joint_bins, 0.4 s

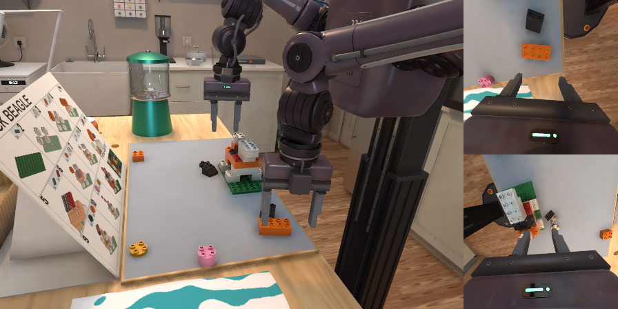R joints 120 19 -115 111 -66 22 -79, 414 -41 146, 0 0 -100, 98 -18 0, 44. L joints 121 63 -132 127 -71 3 44, 370 271 74, 0 0 -100, -97 26 0, 76. Torso joints 783. Base. Camera 614 698 410, -26 -87 -41, -96 27 5

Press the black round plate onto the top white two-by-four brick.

103 141 103 109 141 103 123 103 128 129 128 129 128 127 127 177 128 128 128 128
